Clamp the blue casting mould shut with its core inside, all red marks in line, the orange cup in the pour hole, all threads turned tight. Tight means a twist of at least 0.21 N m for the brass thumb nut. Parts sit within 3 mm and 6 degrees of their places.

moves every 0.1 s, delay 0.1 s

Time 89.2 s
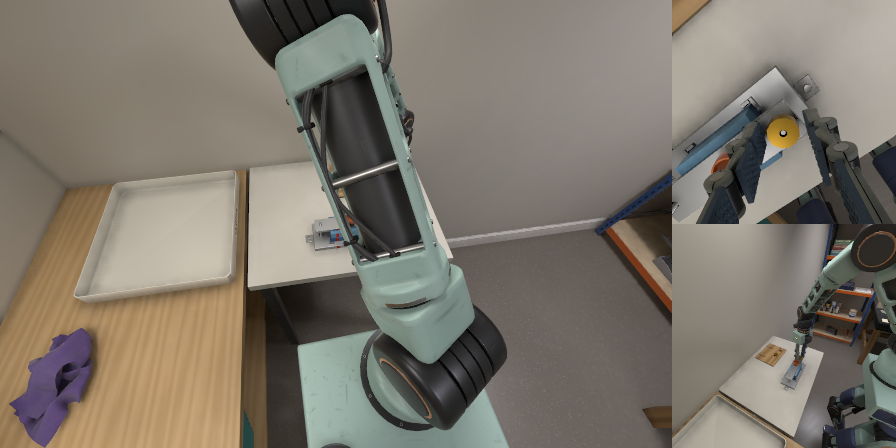C557 R525660360500600499599500484038e496523311

R500500501500440501500
R500499500500440501500
R500499500500440501500
R500500500500440501500
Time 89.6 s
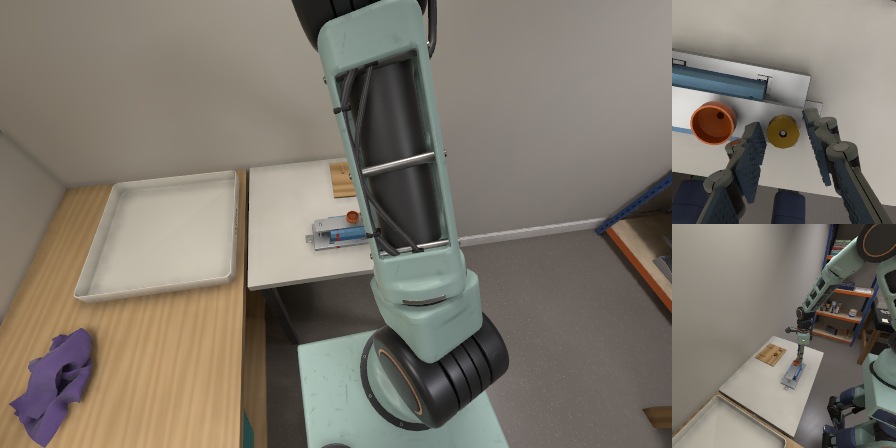C557 R525660360500600499567500574038e507519311

R500500500500440501500
R500500500500440501500
R500500500500440501500
R500500500500440501500
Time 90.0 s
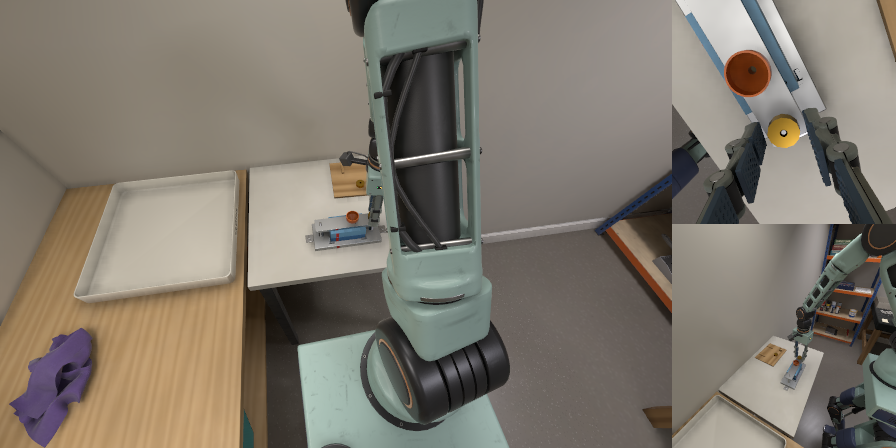C557 R524660360500600500484500599038e516517312

R500500500500440501500
R500500500500441500500
R500500500499440500500
R500500500499441501500
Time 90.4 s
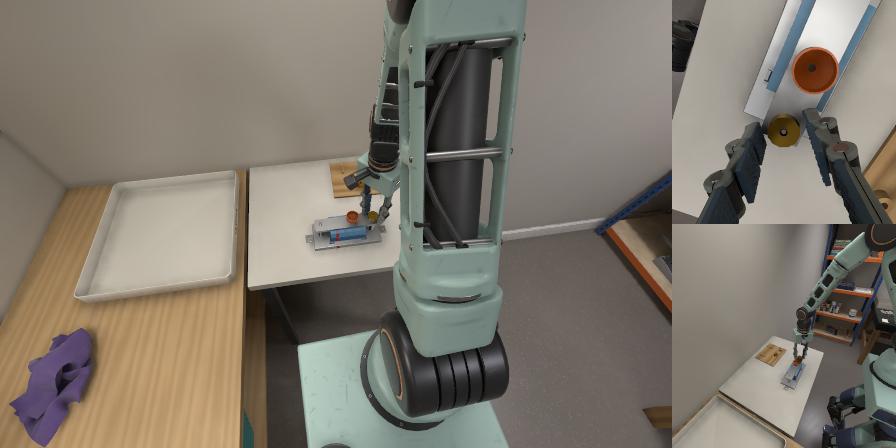C557 R524660360500600500413500549038e523516312

R501500501499441501500
R501500500499440501500
R500500500499439501500
R500500500499440501500
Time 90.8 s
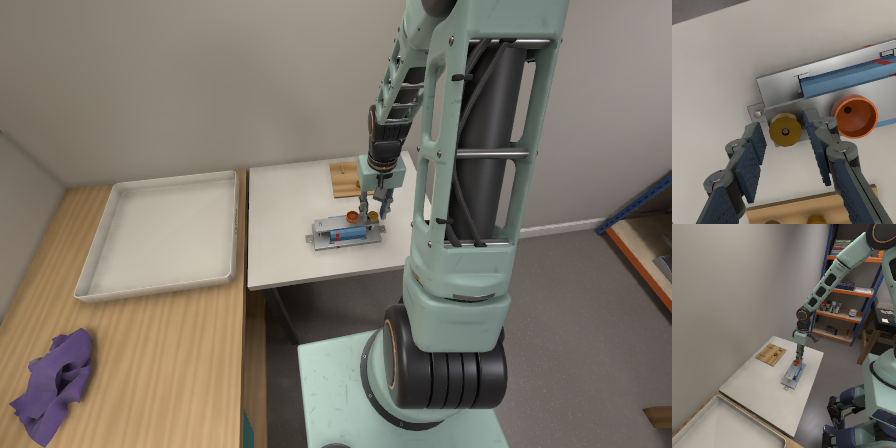C557 R524660360500600499407500462038e531516312

R500500500499440500500e521502501
R500500500499440501500
R500500499499440501500
R500500500499441501500
